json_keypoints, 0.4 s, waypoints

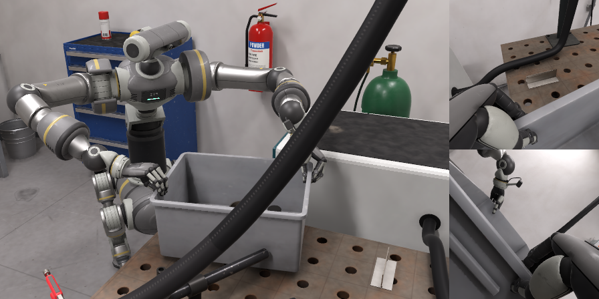R 806 -98 174, 42 44 -79, 37 71 59, 0, tips 14 31 104, 18 43 104, 6 43 104, -10 44 103, -23 50 91. L 897 298 170, 31 -42 -85, -61 -77 15, 0, tips 12 -31 104, 18 -42 105, 4 -41 103, -11 -41 103, -23 -40 92. Camera 1886 -310 784, -86 31 -41, 35 94 -2
{"right": {"points": [756.2, -151.2, 269.3, 802.7, -105.5, 168.1, 810.2, -91.2, 180.0], "thumb": [13.5, 30.9, 103.9], "index": [17.6, 43.3, 104.0], "middle": [5.6, 42.8, 104.1], "ring": [-10.1, 43.7, 102.6], "little": [-22.9, 50.4, 91.4]}, "left": {"points": [859.3, 348.3, 272.9, 890.5, 290.5, 172.0, 902.7, 306.0, 168.9], "thumb": [12.5, -31.1, 104.2], "index": [17.7, -41.6, 105.1], "middle": [4.2, -40.9, 103.3], "ring": [-11.4, -40.6, 102.9], "little": [-23.2, -40.1, 91.9]}}

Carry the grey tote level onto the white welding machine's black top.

{"right": {"points": [750.6, -152.2, 300.6, 798.5, -104.8, 200.9, 805.8, -90.7, 213.1], "thumb": [19.4, 71.1, 76.8], "index": [15.9, 23.4, 93.1], "middle": [4.4, 34.4, 98.8], "ring": [-9.1, 37.8, 99.6], "little": [-22.6, 49.0, 90.9]}, "left": {"points": [854.3, 349.4, 302.5, 886.6, 291.8, 201.8, 898.8, 307.3, 198.8], "thumb": [20.1, -73.0, 75.3], "index": [15.1, -17.1, 90.4], "middle": [4.2, -33.1, 98.5], "ring": [-8.7, -32.9, 99.0], "little": [-23.1, -39.8, 91.8]}}
